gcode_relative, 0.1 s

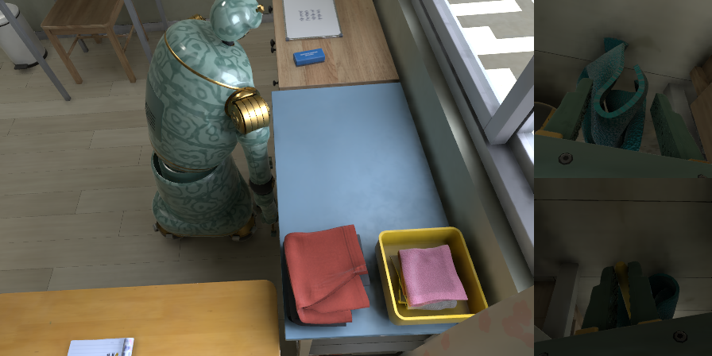R 258 -203 91, 17 40 -90, -97 21 -9, 12. L 310 -10 124, -8 -36 -93, 92 -39 7, 56. Base. Camera -56 -975 1695, 20 51 -83, 89 -45 -6

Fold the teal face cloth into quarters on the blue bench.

T1 G91 G1 X0.0 Y0.0 Z0.0 A0.0 B0.0 C0.0 S0.0
T2 G91 G1 X-0.3 Y0.4 Z-0.6 A0.0 B0.0 C0.0 S48.2
